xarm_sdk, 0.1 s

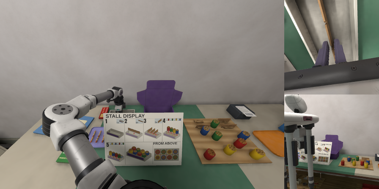R 797 174 893, -1 0 -100, 100 4 -1, 13. Base. Camera 258 0 1483, 81 0 -58, 0 -100 0
arm.set_servo_cartesian([797.3, 174.0, 893.2, -179.7, 0.1, 92.5])
arm.set_gripper_position(104)
base.move(0.0, 0.0, 0.0)

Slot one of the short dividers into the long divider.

arm.set_servo_cartesian([796.7, 174.7, 929.5, -179.7, 0.6, 92.6])
base.move(-0.1, 0.1, 0.0)
